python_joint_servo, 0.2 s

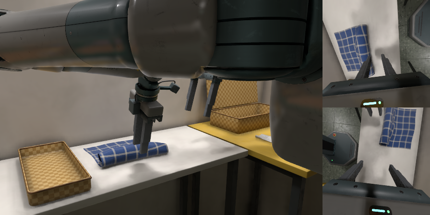R joints 81 38 -75 105 -89 87 -23, 594 -123 150, 0 26 -97, 100 -2 0, 100. L joints 89 36 -101 123 -113 80 -1, 560 131 75, 28 -1 -96, -96 1 -28, 39. Torso joints 677. Base. Camera -124 472 363, 83 -51 -21, -52 -85 0
right.servo_j([1.405, 0.664, -1.307, 1.840, -1.555, 1.516, -0.399])
right.gripper.move(0.100)
left.servo_j([1.558, 0.624, -1.756, 2.139, -1.973, 1.400, -0.010])
left.gripper.move(0.039)
torso.move(0.677)
base.move(0.000, 0.000, 0.000)

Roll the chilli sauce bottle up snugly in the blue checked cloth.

left.servo_j([1.512, 0.620, -1.778, 2.130, -2.031, 1.381, 0.001])
